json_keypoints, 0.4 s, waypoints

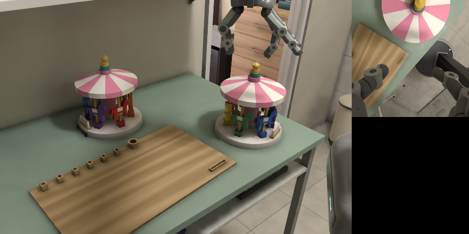R 385 -333 342, -3 0 -100, -100 -5 3, 79, tips 0 -52 176, 30 122 160, 0 50 178, -30 125 157. Base. Camera 273 569 635, 29 -82 -50, -94 -34 1
{"arm": {"points": [388.8, -332.6, 462.2, 434.4, -330.4, 340.6, 335.2, -335.0, 343.9], "thumb": [0.0, -52.3, 176.0], "index": [30.3, 121.8, 159.6], "middle": [0.0, 50.4, 178.0], "ring": [-30.3, 124.7, 156.8]}, "base": [0.0, 0.0, 0.000]}

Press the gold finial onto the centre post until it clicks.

{"done": true}
